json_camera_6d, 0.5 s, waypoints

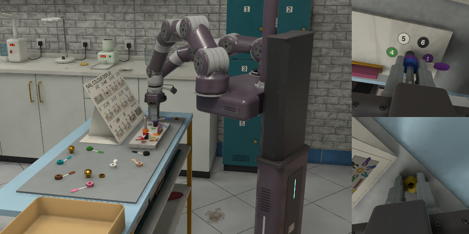R -118 -12 2222, -11 89 44, 75 -21 63, 23. L -97 1 2017, 0 95 31, 19 -30 93, 23. Base. Camera 698, -1 -95 -31
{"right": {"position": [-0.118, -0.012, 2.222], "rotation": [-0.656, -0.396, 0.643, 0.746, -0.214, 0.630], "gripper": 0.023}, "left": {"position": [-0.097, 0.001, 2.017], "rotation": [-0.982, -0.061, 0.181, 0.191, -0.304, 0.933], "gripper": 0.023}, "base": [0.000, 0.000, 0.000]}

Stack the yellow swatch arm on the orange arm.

{"right": {"position": [-0.118, -0.011, 2.221], "rotation": [-0.656, -0.395, 0.643, 0.746, -0.214, 0.630], "gripper": 0.017}, "left": {"position": [-0.096, 0.002, 2.018], "rotation": [-0.982, -0.060, 0.182, 0.191, -0.304, 0.933], "gripper": 0.035}, "base": [0.000, 0.000, 0.000]}
